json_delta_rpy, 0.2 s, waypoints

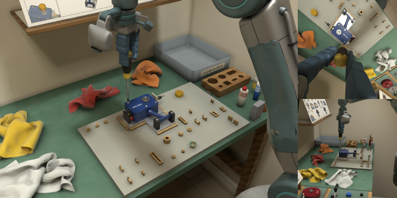R 640 -20 260, 4 2 -100, -31 95 1, 31. Base. Camera 13 436 695, 59 -53 -60, -66 -75 0

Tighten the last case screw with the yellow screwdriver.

{"arm": {"position": {"x": -5.1, "y": -5.6, "z": -0.3}, "rotation": {"roll": 0.0, "pitch": 0.5, "yaw": 27.0}, "grip": 0.23}}
